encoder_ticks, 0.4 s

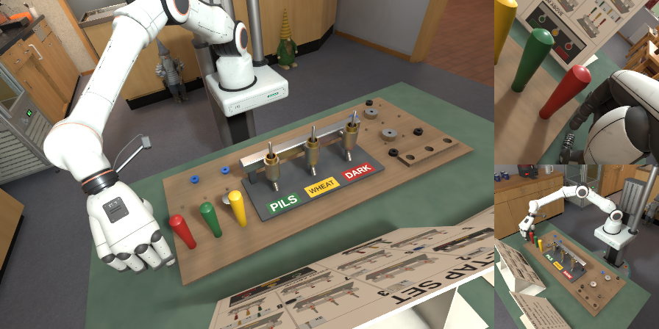R joints 43 51 64 29 58 -98, 698 -418 26, 5 1 -100, 97 23 5, 17, tips 21 39 177, 26 93 178, 6 62 106, -14 57 94, -30 55 85. Torso joints 462. Base. Camera 1019 -262 518, -69 16 -70, 36 92 -14
2542,2632,2778,2381,2710,934,17,21,39,177,26,93,178,6,62,106,-14,57,94,-30,55,85,462,0,0,2048

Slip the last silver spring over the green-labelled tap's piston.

2541,2640,2778,2386,2704,930,17,21,39,177,26,94,178,6,62,106,-15,57,94,-30,55,84,462,0,0,2048
